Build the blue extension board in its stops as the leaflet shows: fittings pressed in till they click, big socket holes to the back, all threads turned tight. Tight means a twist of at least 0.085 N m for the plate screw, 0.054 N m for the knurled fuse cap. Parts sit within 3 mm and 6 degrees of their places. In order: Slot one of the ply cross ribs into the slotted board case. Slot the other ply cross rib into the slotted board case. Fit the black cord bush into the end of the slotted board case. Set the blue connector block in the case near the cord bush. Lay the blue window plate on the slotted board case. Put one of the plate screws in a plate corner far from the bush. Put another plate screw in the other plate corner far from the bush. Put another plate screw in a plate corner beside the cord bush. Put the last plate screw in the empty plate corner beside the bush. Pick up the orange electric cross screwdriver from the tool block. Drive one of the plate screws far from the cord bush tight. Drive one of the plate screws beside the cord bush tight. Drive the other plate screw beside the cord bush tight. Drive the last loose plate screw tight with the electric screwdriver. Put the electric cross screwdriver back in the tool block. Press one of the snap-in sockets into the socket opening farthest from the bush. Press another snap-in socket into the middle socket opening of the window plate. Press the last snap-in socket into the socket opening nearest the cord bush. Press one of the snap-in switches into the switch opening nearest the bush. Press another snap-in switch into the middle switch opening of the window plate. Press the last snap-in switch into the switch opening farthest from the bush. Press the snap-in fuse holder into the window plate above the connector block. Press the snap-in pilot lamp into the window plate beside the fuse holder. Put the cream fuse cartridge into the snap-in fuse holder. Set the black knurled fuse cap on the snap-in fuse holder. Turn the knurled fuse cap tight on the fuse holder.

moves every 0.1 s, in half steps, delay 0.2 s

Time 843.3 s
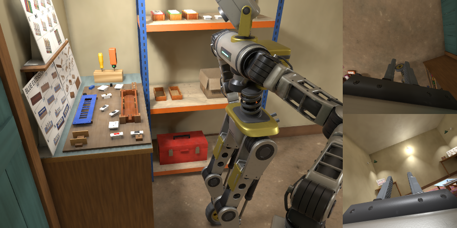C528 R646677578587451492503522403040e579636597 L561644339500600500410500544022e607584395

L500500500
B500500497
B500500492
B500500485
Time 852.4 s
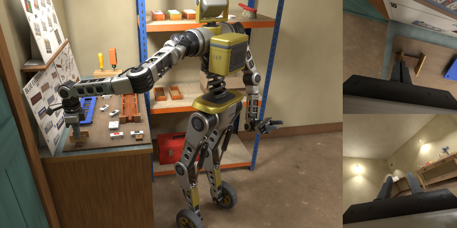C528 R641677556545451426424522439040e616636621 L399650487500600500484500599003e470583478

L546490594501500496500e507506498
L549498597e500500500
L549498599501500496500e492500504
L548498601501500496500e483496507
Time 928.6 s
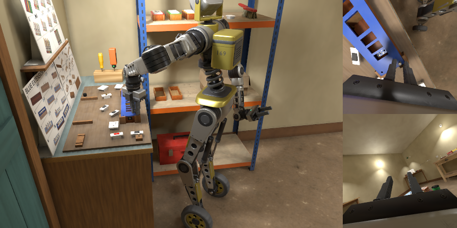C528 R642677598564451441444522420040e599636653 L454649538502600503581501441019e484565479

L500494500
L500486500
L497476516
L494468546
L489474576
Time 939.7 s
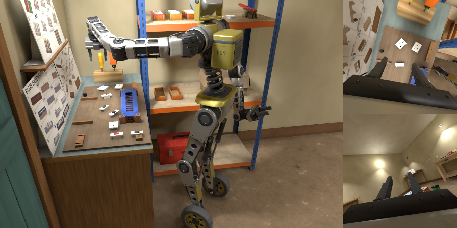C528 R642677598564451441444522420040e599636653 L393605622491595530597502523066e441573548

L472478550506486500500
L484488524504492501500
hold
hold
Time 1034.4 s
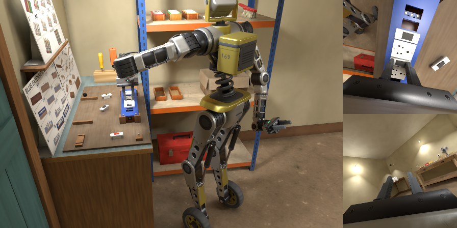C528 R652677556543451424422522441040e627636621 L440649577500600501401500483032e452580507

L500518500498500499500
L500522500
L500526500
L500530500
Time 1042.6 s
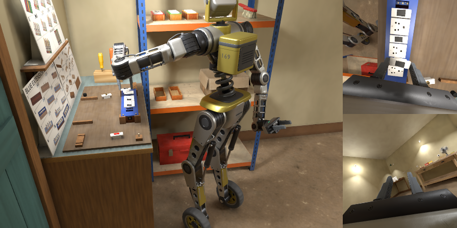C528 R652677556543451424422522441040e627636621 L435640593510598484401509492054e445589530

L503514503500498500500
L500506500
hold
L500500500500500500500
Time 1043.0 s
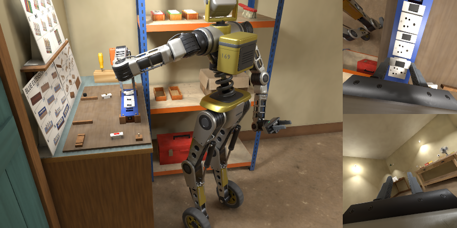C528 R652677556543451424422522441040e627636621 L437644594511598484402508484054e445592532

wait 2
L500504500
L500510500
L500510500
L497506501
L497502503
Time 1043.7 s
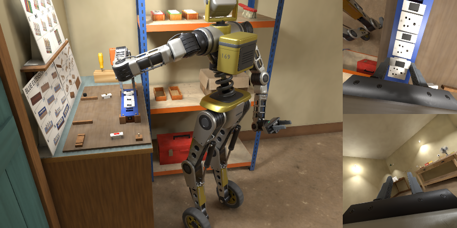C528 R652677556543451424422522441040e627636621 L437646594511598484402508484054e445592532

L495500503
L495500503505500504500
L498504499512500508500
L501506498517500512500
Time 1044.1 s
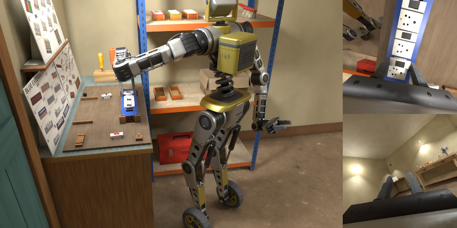C528 R652677556543451424422522441040e627636621 L437646595511598484402509484054e445593533

L501506498519500512500
L501506498515500511500
L501506498510498507500
L501506498507500504500
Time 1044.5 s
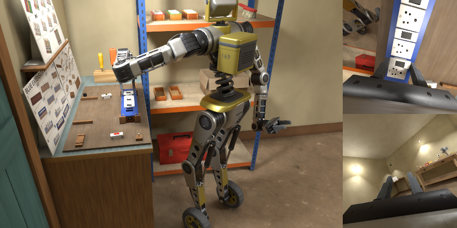C528 R652677556543451424422522441040e627636621 L437647595504600495401503485054e447591526

hold
hold
hold
L500506500
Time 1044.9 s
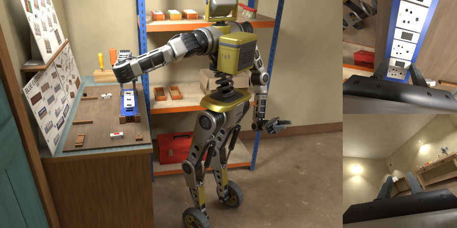C528 R652677556543451424422522441040e627636621 L437648594500600501401500485054e448591522

L500514500
L501518498
L501518498
L501524498
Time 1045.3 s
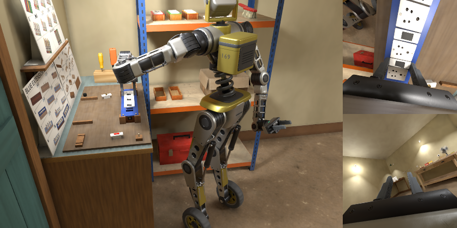C528 R652677556543451424422522441040e627636621 L437650594500600501401500485054e448591522

L501528498
L501530498
L501528498
L501516498
L501506498
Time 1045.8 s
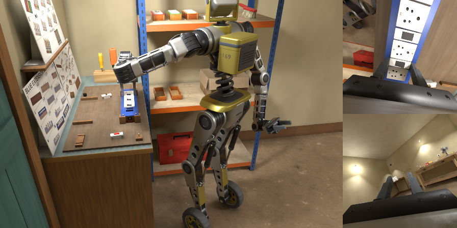C528 R652677556543451424422522441040e627636621 L437650594499600502401500485054e448591522

L501502498
hold
hold
hold
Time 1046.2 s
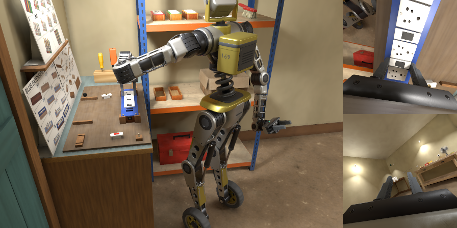C528 R652677556543451424422522441040e627636621 L437650594500600501401500485054e448591522

L501502498498500499511
hold
L499498502
L499486502
L495472503500498500500
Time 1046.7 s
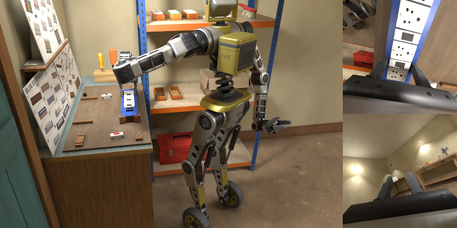C528 R652677556543451424422522441040e627636621 L437650594500600501401500485065e448591522

L476466509500494500500
L454472521500490500500
L432488531500486500500
L418504535500482500507
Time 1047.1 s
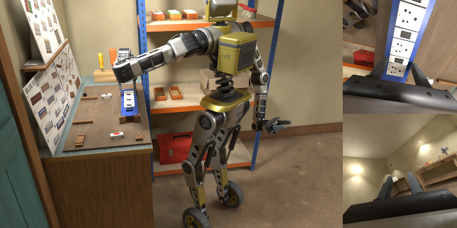C528 R652677556543451424422522441040e627636621 L435645595500600501402500483065e447590523

L413510538498480499500
L415512538500480500500
L417512537499480502500
L423512532499482502500
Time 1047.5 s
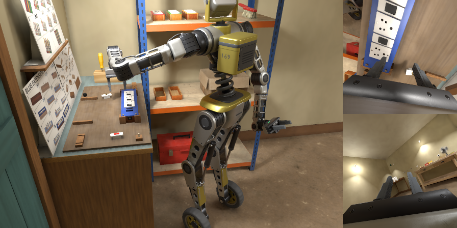C528 R652677556543451424422522441040e627636621 L419645602501600500404501470072e445592535

L446518525499488502500
L469526513
L486520504
hold
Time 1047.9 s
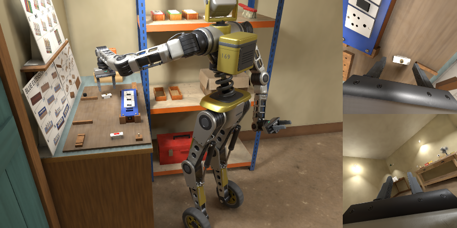C528 R652677556543451424422522441040e627636621 L403648609501600500409501459072e444592550

hold
hold
L500506500
L500512500
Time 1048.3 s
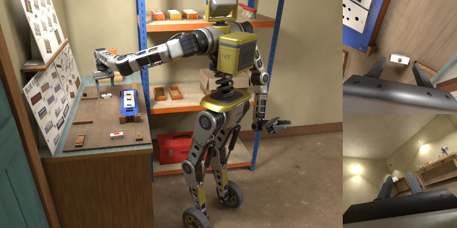C528 R652677556543451424422522441040e627636621 L402650609500600500409500458072e444592552

L500518500
L500520500
L500520500
L500518500
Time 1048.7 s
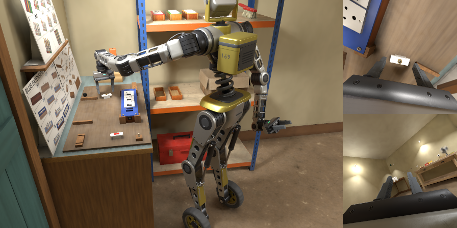C528 R652677556543451424422522441040e627636621 L402652609500600500409500458072e445593552

L500512500
L500506500
hold
hold
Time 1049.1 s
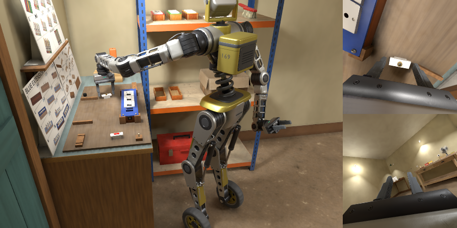C528 R652677556543451424422522441040e627636621 L402656609500600500409500458072e445594552

L500502500500500500460
L500500500500500500460
L500500500500500500460
L500500500500500500490
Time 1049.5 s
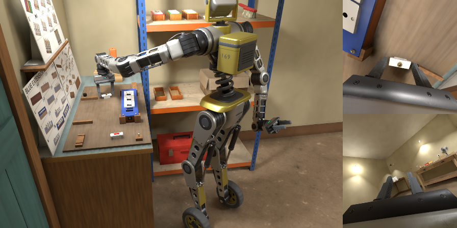C528 R652677556543451424422522441040e627636621 L402656609500600500409500458054e445595553

L500500500500500500490
L500500500500500500490
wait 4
L500498500
L501494498
L508476488
L518460476500502500500
L533458454500506500500
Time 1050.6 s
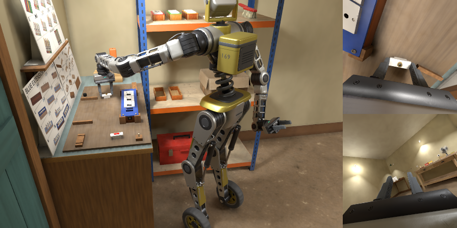C528 R652677556543451424422522441040e627636621 L402655609500600499409500458054e445594552

L546464433501510498500
L554466422501510498500
L556466421501510498500
L556466421499510497500
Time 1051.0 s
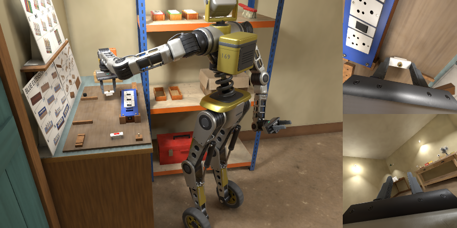C528 R652677556543451424422522441040e627636621 L410647598500600500407500463054e444592537

L556470421499510497500
L557480417495512496500
L560490414490512493500
L560498414487510489500
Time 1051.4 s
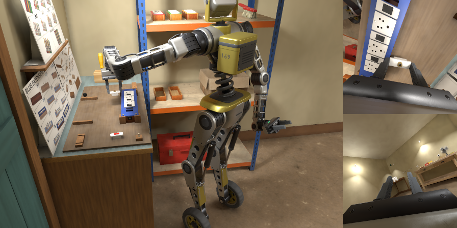C528 R652677556543451424422522441040e627636621 L422640581500600499405500470054e448585516

L559500414487510488500
L559500412489512488500
L558502415488512490500
L549516431490508493500
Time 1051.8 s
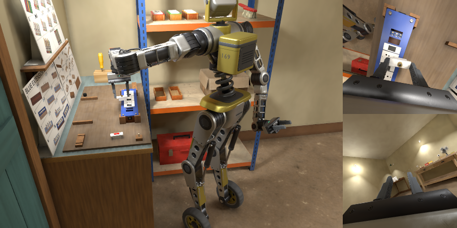C528 R652677556543451424422522441040e627636621 L435639562506599490403504478054e455575502

L534528452492506493500
L519526474
L507518492
L501510498
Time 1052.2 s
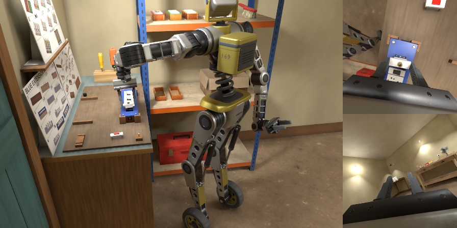C528 R652677556543451424422522441040e627636621 L444643549511598483402508484054e461566494

hold
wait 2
L499502502
L497506501498500499500
L498510499
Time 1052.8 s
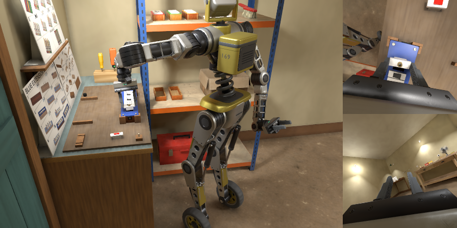C528 R652677556543451424422522441040e627636621 L445645548511598483402508484054e461565494

L499508502
L499504502
L497500503
L495500503
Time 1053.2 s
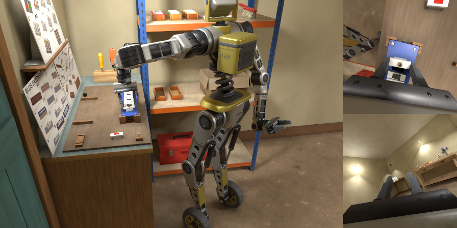C528 R652677556543451424422522441040e627636621 L444646549511598482402508484054e460567495

L497502503507500504500
L498504499515500511500
L499506497519500514500
L501506498517500512500
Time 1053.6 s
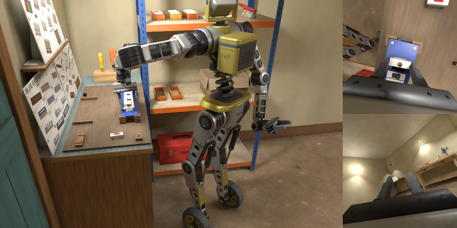C528 R652677556543451424422522441040e627636621 L444647549511598484402508484054e461566494

L501506498514500509500
L501506498510500507500
hold
hold
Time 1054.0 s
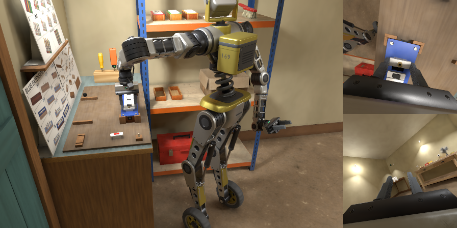C528 R652677556543451424422522441040e627636621 L444648549502600496401502484054e465559491

L500500500
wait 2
L500506500
L500514500
L500518500
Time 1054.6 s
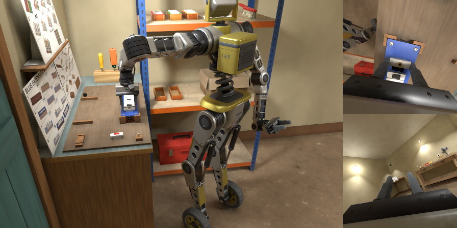C528 R652677556543451424422522441040e627636621 L444648548500600498401500484054e466558490

L500518500502500501500
L500524500
L500528500
L500530500
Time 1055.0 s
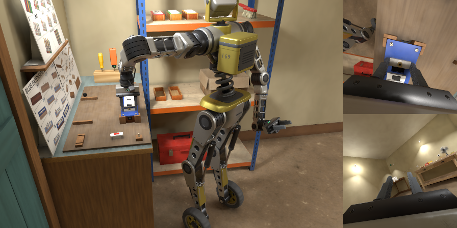C528 R652677556543451424422522441040e627635621 L444650548500600499401500484054e466558491

hold
L500518500
L500506500
L500502500e504506495
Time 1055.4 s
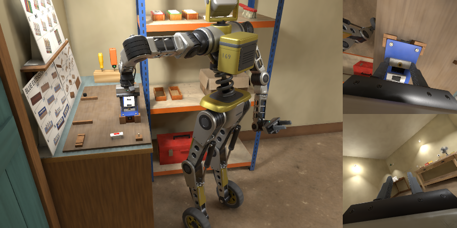C528 R652677556543451424422522441040e627636621 L444650548499600499401499484054e465559491

hold
hold
hold
L500502500501500498511
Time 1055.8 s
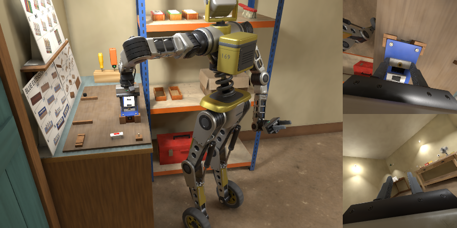C528 R652677556543451424422522441040e627636621 L444650548500600499401500484054e466559490

hold
hold
hold
L500494500
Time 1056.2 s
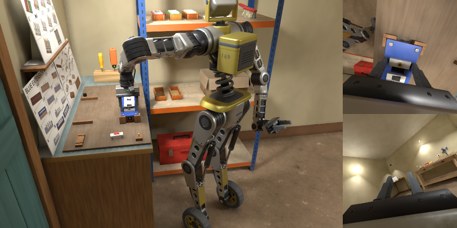C528 R652677556543451424422522441040e627636621 L444650548500600499401500484065e466559490

L500482500
L498472487
L492470458500496500500
L487476429500494500500
